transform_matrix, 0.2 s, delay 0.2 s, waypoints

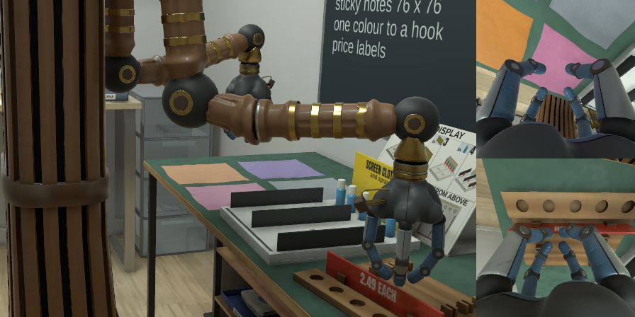R 449 -517 87, 1 0 -100, 58 82 0, 25, tips 0 -22 179, 22 0 179, 0 22 179, -22 0 178. L 470 330 178, 0 0 -100, 97 -26 0, 60, tips 0 40 179, 40 0 179, 0 -40 179, -40 0 179. Base. Camera -239 -1459 548, 35 91 -23, 94 -35 4
right matrix: -0.818 0.575 0.005 0.449 0.576 0.818 0.001 -0.517 -0.004 0.004 -1.000 0.087; gripper: 0.025; thumb: 0.000 -0.022 0.179; index: 0.022 0.000 0.179; middle: 0.000 0.022 0.179; ring: -0.022 0.000 0.178
left matrix: 0.260 0.966 0.002 0.470 0.966 -0.260 0.002 0.330 0.002 0.001 -1.000 0.178; gripper: 0.060; thumb: 0.000 0.040 0.179; index: 0.040 0.000 0.179; middle: 0.000 -0.040 0.179; ring: -0.040 0.000 0.179
base: 0.000 0.000 0.000

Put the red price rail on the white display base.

right matrix: -0.821 0.572 0.006 0.449 0.572 0.821 0.003 -0.517 -0.003 0.006 -1.000 0.085; index: 0.022 -0.001 0.179; ring: -0.022 0.000 0.179
left matrix: 0.260 0.965 -0.004 0.470 0.965 -0.260 0.006 0.331 0.005 -0.005 -1.000 0.178
